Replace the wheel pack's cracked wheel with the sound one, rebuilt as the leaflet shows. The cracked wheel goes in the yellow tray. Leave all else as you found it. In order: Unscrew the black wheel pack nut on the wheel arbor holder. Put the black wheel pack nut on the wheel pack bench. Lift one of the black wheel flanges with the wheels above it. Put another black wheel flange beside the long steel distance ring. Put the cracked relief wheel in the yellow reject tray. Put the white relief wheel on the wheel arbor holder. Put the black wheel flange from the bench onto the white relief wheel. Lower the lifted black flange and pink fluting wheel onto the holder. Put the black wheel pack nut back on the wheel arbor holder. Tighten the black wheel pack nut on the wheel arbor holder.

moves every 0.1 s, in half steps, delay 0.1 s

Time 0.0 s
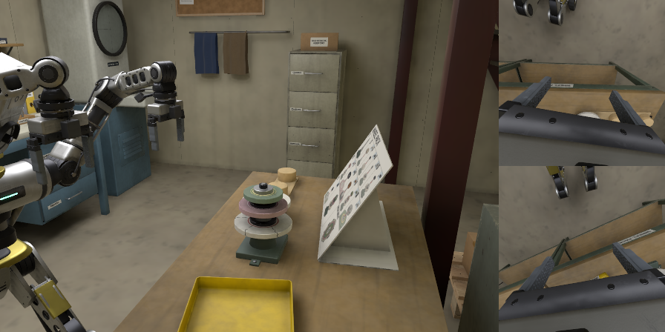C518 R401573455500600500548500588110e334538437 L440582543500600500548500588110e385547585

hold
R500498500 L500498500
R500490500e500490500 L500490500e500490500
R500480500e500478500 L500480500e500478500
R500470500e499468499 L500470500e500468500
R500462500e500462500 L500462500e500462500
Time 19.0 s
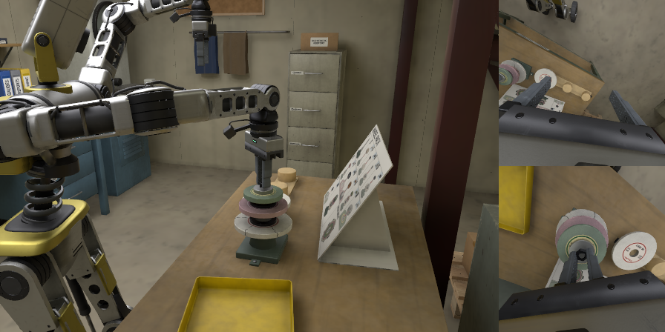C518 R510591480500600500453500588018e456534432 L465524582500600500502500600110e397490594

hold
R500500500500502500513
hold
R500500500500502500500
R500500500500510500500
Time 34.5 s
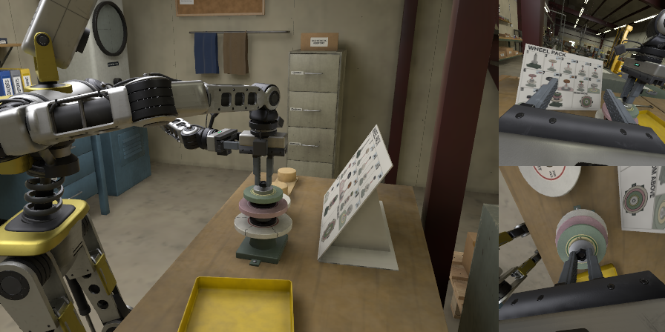C518 R510590480500600500600500495018e456531433 L504579526589496456455499410086e414571609

R500500500500384500500 L466562424500504500500
R500500500500384500500 L464564423500502500500
R500500500500384500500 L466564424500500497500
R500500500500384500500e501502501 L464566426500498497500
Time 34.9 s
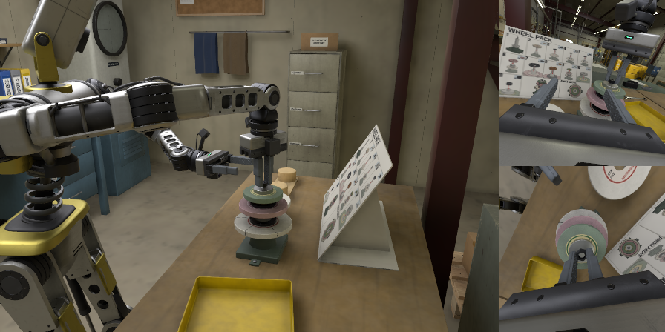C518 R510590480500600500568500574018e456533432 L497593509589495454454499411086e418586599

R500500500500386500500 L467566425500496500500
R500500500500386500500 L470564425501496501500e509558433
R500500500500384500500 L479556433501496501500e508544440
R500500500500386500500 L488544450
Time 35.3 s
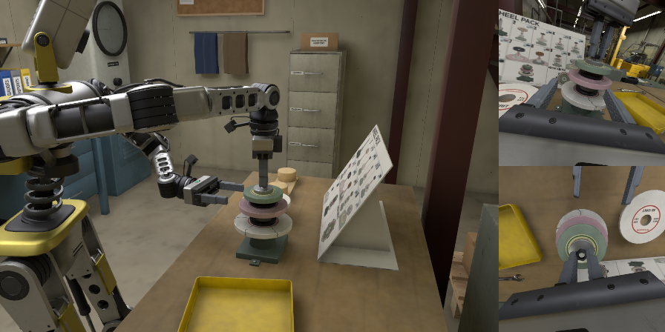C518 R510590480500600500488500599018e456533432 L491606493590495457457500410086e419598585

R500500500500418500500 L495528469
R500500500500464500500
hold
hold
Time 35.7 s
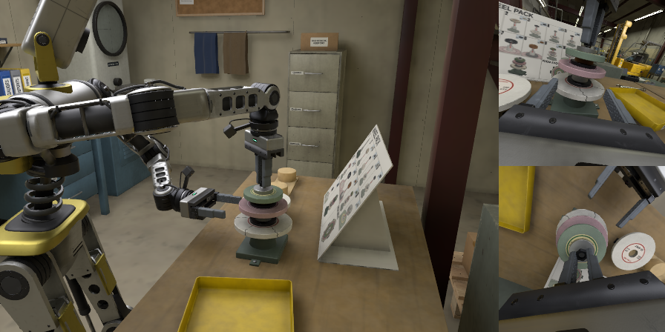C518 R510590480500600500453500588018e456534432 L490610489590495457457500410086e419601581

R500500500500502500513
R500500500500504500500
hold
R500500500500510500500
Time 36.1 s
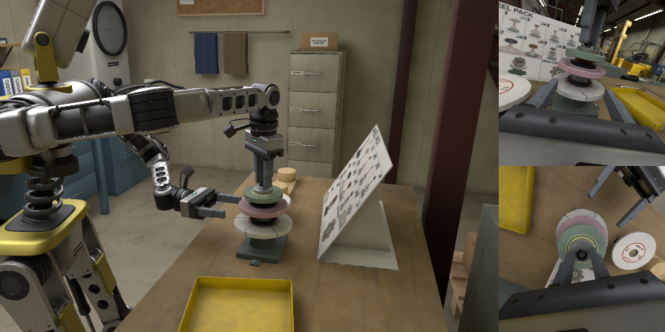C518 R510590480500600500454500589031e456534432 L490610489590495457457500410086e419601581

R500500500500550500500
R500500500500592500500
R500500500500612500500
R500500500500616500500
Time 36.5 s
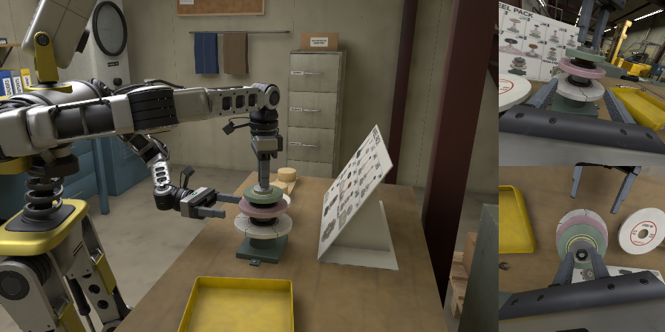C518 R510590480500600500510500599031e456533432 L490610489590495457457500410086e419601581

R500500500500616500500
R500500500501616501500e497488503
R500500500500614500500
R500500500500614500500
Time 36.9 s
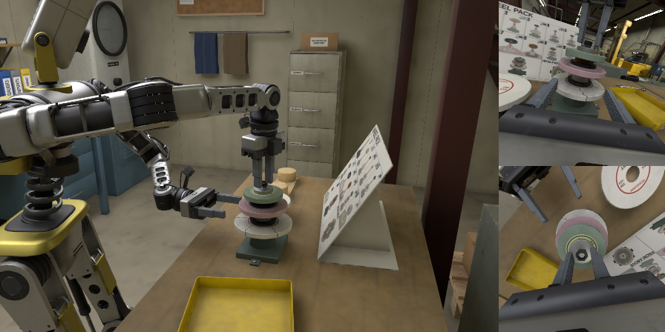C518 R510590480500600500582500557031e456531433 L490610489590495457457500410086e419601581

R499500501500616500500
R500500500500616500500
R500500500500616500500
R500500500500616500500
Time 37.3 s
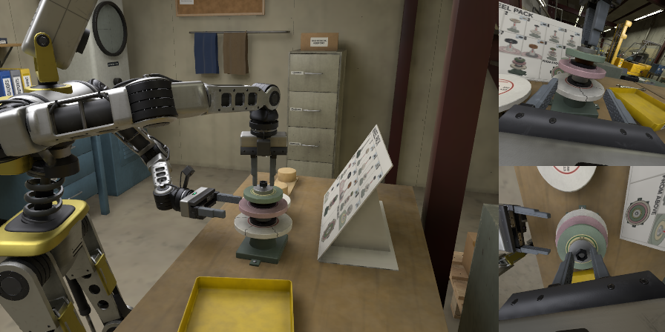C518 R510590480500600500596500473031e456530433 L490610489590495457457500410086e419601581

R500500500500614500500
R499500501500614500500
R500500500500616500500e498484506
R500500500500616500500
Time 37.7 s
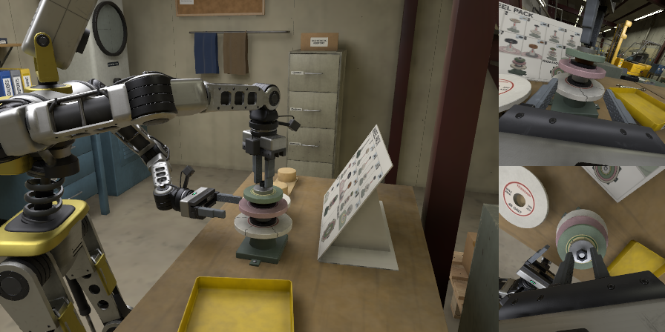C518 R510590480500600500542500409031e455528434 L490610489590495457457500410086e419601581

R500498500500616500500
R500500500500616500500
R500500500500616500500
R500500500500614500500
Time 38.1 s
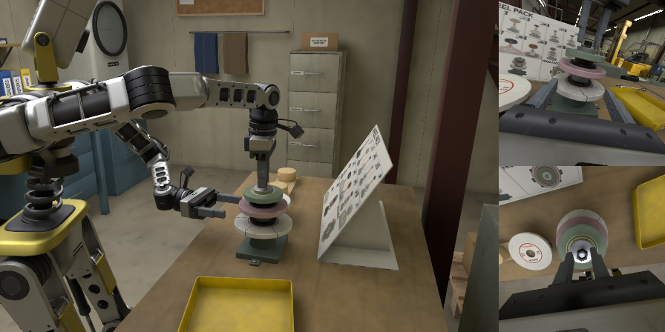C518 R510590480500600500458500409031e455526435 L490610489590495457457500410086e419601581

R500500500500614500500
R500500500500616500500
R500500500499616501500
R500500500501608501469e495484512
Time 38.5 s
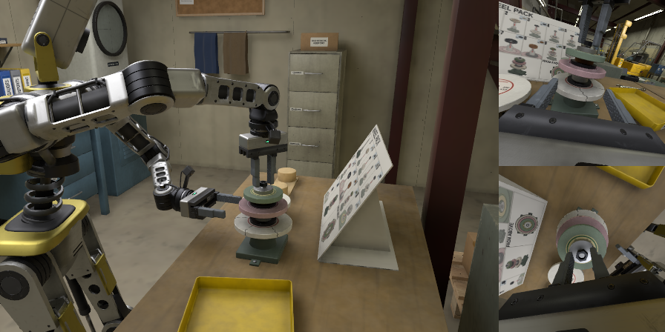C518 R510590481500600500404500474031e454524436 L490610489590495457457500410086e419601581

R500500500500566500500
hold
hold
R500500500500490500500
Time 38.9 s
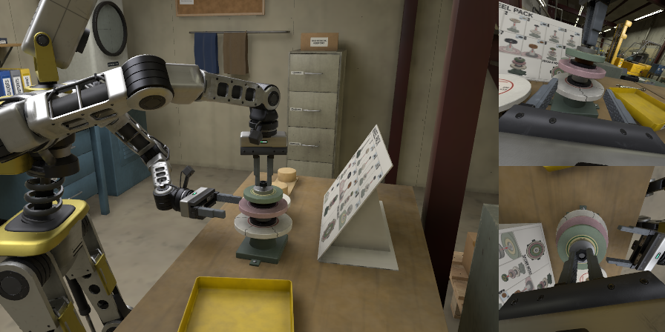C518 R510590480500600500400500503018e453522437 L490610489590495457457500410086e419601581

R500500500500450500500
R500500500500408500500
R500500500500390500500
R500500500500388500500
